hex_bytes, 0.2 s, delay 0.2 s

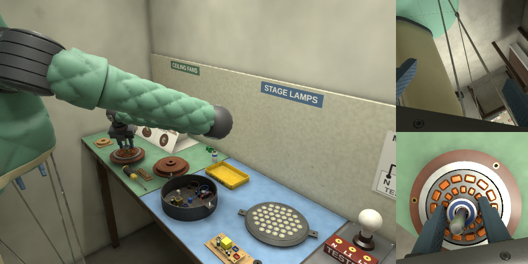R -359 610 1220, 1 94 33, 100 0 -4, 42. L -746 687 1054, 48 74 -47, 86 -50 9, 110. Base. Camera 679, -1 41 91, 100 2 0

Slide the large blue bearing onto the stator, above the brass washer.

81C7FF7997FC7A67FE9F57FB7FF800800800800000800800800
